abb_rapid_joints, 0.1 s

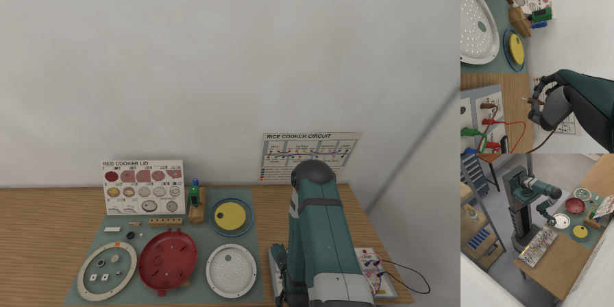R joints -3 69 144 -95 -45, 413 6 164, 51 -40 -76, 77 60 21, 1, tips 17 34 107, 24 55 109, 6 46 62. Torso joints 856. Base. Camera 24 182 1015, 74 8 -66, 10 -99 0
MoveAbsJ [-3.0,69.2,144.3,-94.6,-44.5], vmax, fine, tool0;
g_MoveTo 0.9;
Set_thumb [17.0,34.3,106.9];
Set_index [23.6,54.7,109.2];
Set_middle [6.4,45.6,62.5];
Set_torso [856.1];
Set_base [0.0,0.0,0.0];

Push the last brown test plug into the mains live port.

MoveAbsJ [-3.5,73.3,144.5,-99.2,-54.1], vmax, fine, tool0;
g_MoveTo 0.0;
Set_thumb [20.0,45.3,100.9];
Set_index [20.6,44.3,102.1];
Set_middle [6.5,45.6,62.6];
Set_base [0.1,0.0,0.0];
